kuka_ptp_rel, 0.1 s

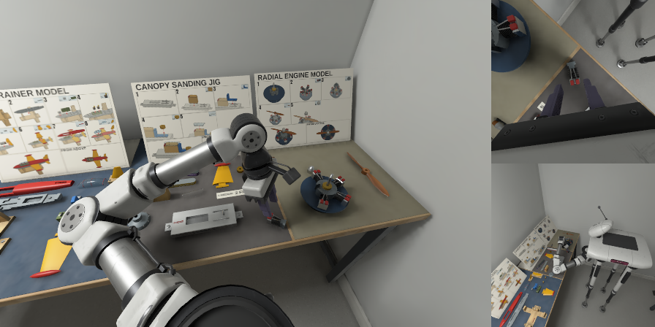R joints -48 83 66 134 68 98 37, 519 -138 75, -17 -25 -95, -81 59 -1, 40. Torso joints 500. Base. Head -11 43. Camera 251 -16 495, 72 -15 -68, -20 -98 0

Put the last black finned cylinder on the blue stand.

PTP_REL {A1 -0.10, A2 -0.09, A3 0.10, A4 -0.02, A5 0.09, A6 0.02, A7 0.14}
